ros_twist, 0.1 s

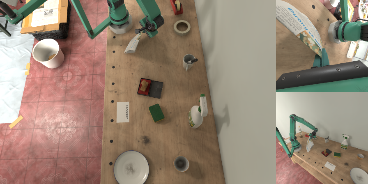R 257 -27 162, -58 6 -82, -81 9 58, 2. Camera 821 -550 1108, -30 21 -93, 72 69 -8

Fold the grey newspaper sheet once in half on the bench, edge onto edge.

twist: {linear: {x: 0.099, y: -0.013, z: -0.104}, angular: {x: 0.04, y: 0.35, z: 0.00}}
gripper: {position: 0.003}
